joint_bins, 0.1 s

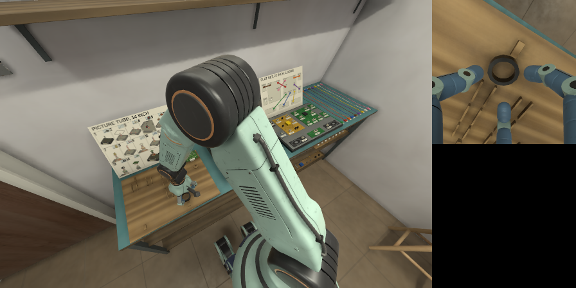R joints -27 28 122 -11 22 -54, 335 191 62, 0 0 -100, -1 100 0, 54, tips 0 -35 147, 30 17 146, -30 17 146. Torso joints 236. Base. Camera 42 175 739, 56 -29 -77, -46 -89 0

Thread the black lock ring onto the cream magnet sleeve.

129 133 128 126 124 130 96 128 128 128 128 128 128 128 128 128 128 128 128 128
